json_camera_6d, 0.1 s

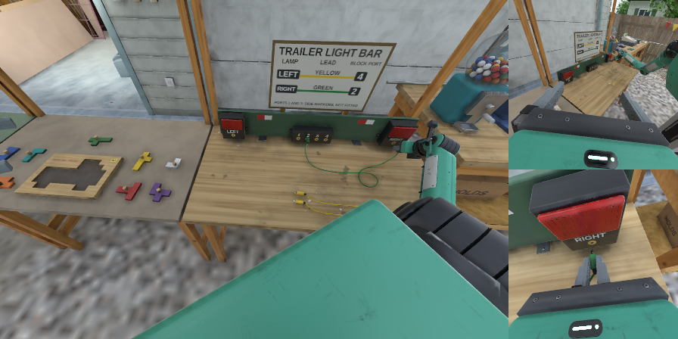R 657 -96 872, 4 -8 100, 100 8 -3, 13. L -448 -46 338, 81 -27 52, 53 70 -47, 110. Base. Camera 663, 0 -64 -77
{"right": {"position": [0.657, -0.096, 0.872], "rotation": [0.072, -0.994, -0.083, 0.997, 0.075, -0.031], "gripper": 0.013}, "left": {"position": [-0.448, -0.046, 0.338], "rotation": [0.237, -0.660, -0.713, 0.533, 0.702, -0.473], "gripper": 0.110}, "base": [0.000, 0.000, 0.000]}

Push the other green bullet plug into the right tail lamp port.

{"right": {"position": [0.660, -0.100, 0.875], "rotation": [0.072, -0.994, -0.083, 0.997, 0.075, -0.031], "gripper": 0.000}, "left": {"position": [-0.448, -0.046, 0.338], "rotation": [0.237, -0.659, -0.714, 0.533, 0.702, -0.472], "gripper": 0.110}, "base": [0.000, 0.000, 0.000]}
